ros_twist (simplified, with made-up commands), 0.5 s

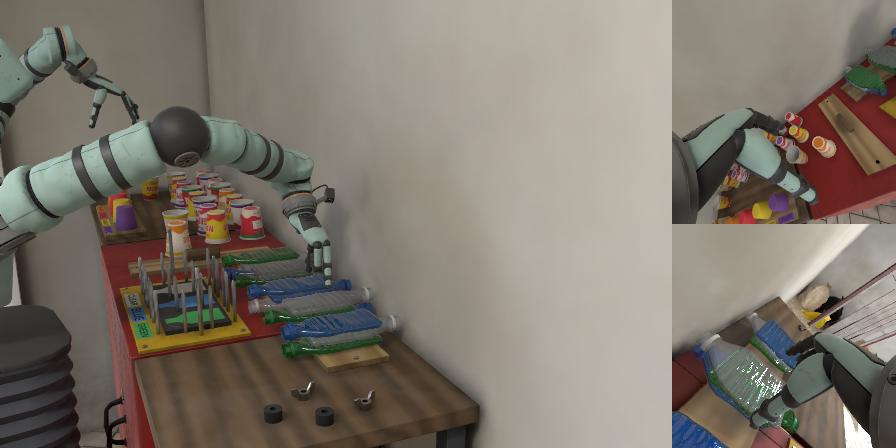R 570 -359 101, 0 0 -100, -19 -98 0, 60, tips 13 -11 103, 13 89 104, 5 36 62. L 398 249 341, 0 0 -100, -100 0 0, 81, tips 13 10 103, 18 -89 104, 3 -90 105. Base. Camera -54 -1397 506, 52 82 -25, 84 -54 -2

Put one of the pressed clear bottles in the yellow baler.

right_twist: {linear: {x: 0.000, y: 0.000, z: -0.017}, angular: {x: 0.00, y: 0.00, z: 0.00}}
right_gripper: {position: 0.061}
right_thumb: {thumb_x: 0.000, thumb_y: 0.000, thumb_z: 0.000}
right_index: {index_x: 0.000, index_y: 0.000, index_z: 0.000}
right_middle: {middle_x: 0.000, middle_y: 0.000, middle_z: 0.000}
left_twist: {linear: {x: 0.000, y: 0.000, z: 0.000}, angular: {x: 0.00, y: 0.00, z: 0.00}}
left_gripper: {position: 0.081}
left_thumb: {thumb_x: 0.000, thumb_y: 0.000, thumb_z: 0.000}
left_index: {index_x: 0.000, index_y: 0.000, index_z: 0.000}
left_middle: {middle_x: 0.000, middle_y: 0.000, middle_z: 0.000}
cmd_vel: {linear: {x: 0.000, y: 0.000}, angular: {z: 0.000}}
